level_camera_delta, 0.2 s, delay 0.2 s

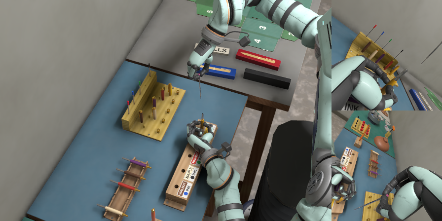R 88 912 838, 0 100 -1, -79 0 -62, 0, tips 15 31 90, 16 44 92, 5 37 54. L 107 1073 805, 27 2 96, 96 -10 -26, 0, tips 15 -30 90, 16 -47 91, 6 -37 54. Base. Camera 1999, 0 78 62, 100 0 0

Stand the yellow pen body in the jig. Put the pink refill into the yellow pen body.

R497501498500500500501t501504498i500497498m500500501 L500505500503504500500t500497498i500503498m500500501 B500500500
